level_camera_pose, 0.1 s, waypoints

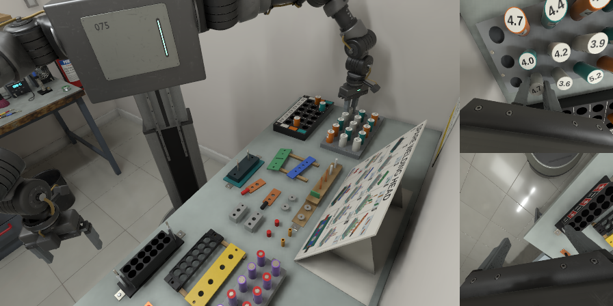R -460 570 353, 0 100 0, 97 0 25, 110. L 437 655 988, 0 100 0, -92 0 -40, 25. Base. Camera 713, -7 64 76, 99 12 0
R385643338500600500597500525110 L609664497500600500408500460025 B500500500

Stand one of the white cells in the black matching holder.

L607649497500600500408500460000
